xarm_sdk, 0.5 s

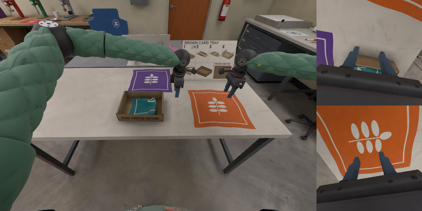R 714 -423 117, 0 0 -100, 100 -2 0, 48. L 723 -115 116, 0 0 -100, -100 3 0, 50. Base. Head 0 45. Camera 145 -6 590, 70 0 -71, 0 -100 0
right.set_servo_cartesian([714.1, -422.9, 117.0, 179.7, -0.3, 88.7])
right.set_gripper_position(373)
left.set_servo_cartesian([723.5, -115.5, 116.3, -179.8, 0.2, -91.4])
left.set_gripper_position(389)
base.move(0.0, 0.0, 0.0)
head.move(-0.1, 44.9)

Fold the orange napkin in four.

right.set_servo_cartesian([714.1, -424.1, 116.5, 179.7, -0.3, 88.6])
left.set_servo_cartesian([723.4, -116.5, 116.2, -179.8, 0.2, -91.4])
base.move(0.0, -84.0, 0.1)
head.move(-0.1, 44.8)
